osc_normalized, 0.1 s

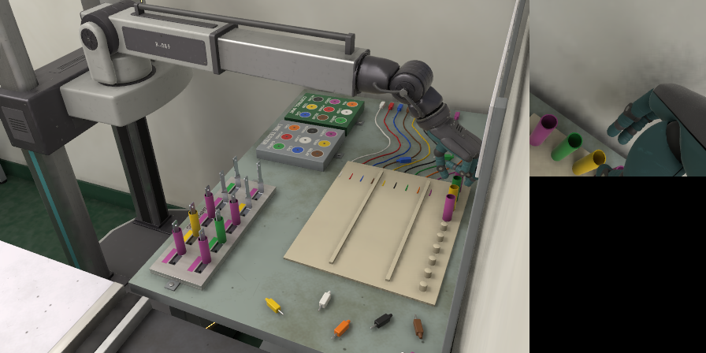R 945 -39 897, 0 0 -100, 100 -1 0, 32, tips 15 24 122, 24 71 123, 6 72 123, -8 31 78, -18 32 70. Base. Camera 1010 -955 1517, -41 71 -57, 89 45 -7

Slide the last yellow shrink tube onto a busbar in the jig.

[0.001, 0.001, -0.066, 0.000, 0.000, 0.000, 0.32, 0.000, 0.000, 0.000, 0.000, 0.000, 0.000, 0.000, 0.000, 0.000, 0.000, 0.000, 0.000, 0.000, 0.000, 0.000, 0.000, 0.000, 0.000]
